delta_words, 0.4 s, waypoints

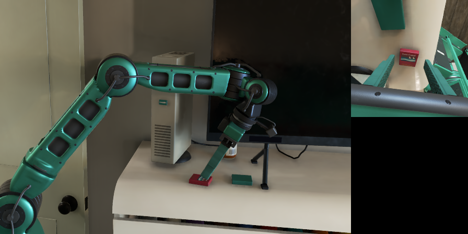R 113 432 1090, -45 88 15, -32 0 -95, 73. Camera 478, 1 25 97, 100 -3 0

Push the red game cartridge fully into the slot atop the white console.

R left 5 down 29 away 4 tipaway 0
